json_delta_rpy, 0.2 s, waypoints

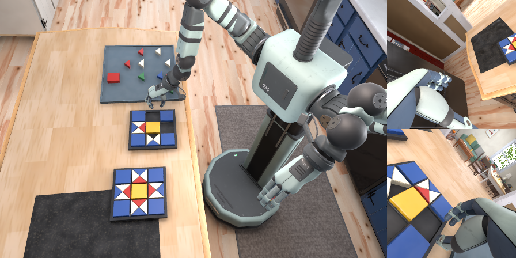R 453 -318 80, 2 1 -100, 88 -47 1, 27, tips 13 20 105, 20 59 105, 5 59 105, -8 34 56. L 473 278 415, 0 0 -100, -100 0 0, 81, tips 13 10 103, 18 -89 104, 3 -89 105, -11 -90 102. Base. Camera 820 349 1021, -38 -42 -82, -82 57 8

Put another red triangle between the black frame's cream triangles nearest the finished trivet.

{"right": {"position": {"x": -26.1, "y": -54.9, "z": 0.0}, "rotation": {"roll": -0.3, "pitch": 0.0, "yaw": 0.2}, "thumb": {"thumb_x": 0.1, "thumb_y": 0.0, "thumb_z": 0.1}, "index": {"index_x": -0.2, "index_y": -0.9, "index_z": -0.3}, "middle": {"middle_x": 0.0, "middle_y": -0.8, "middle_z": -0.6}, "ring": {"ring_x": -0.2, "ring_y": -0.1, "ring_z": -1.3}}, "left": {"position": {"x": 0.2, "y": 1.2, "z": -0.7}, "rotation": {"roll": -0.2, "pitch": 0.1, "yaw": 0.1}}, "base": {"forward": 0.7, "left": 0.3, "turn_left": 0.0}}
